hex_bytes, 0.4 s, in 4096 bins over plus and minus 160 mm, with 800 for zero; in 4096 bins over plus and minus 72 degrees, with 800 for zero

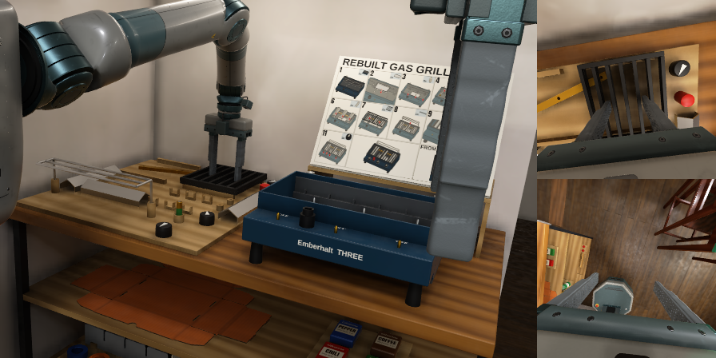R 133 107 351, 0 100 0, -30 0 -96, 128. L -93 419 1490, -1 100 1, 91 2 -42, 71. Base. Camera 468, 2 27 96, 100 -8 0

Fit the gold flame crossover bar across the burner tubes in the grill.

8027FF80180080080000080A77667C7FF8018C271D800800800
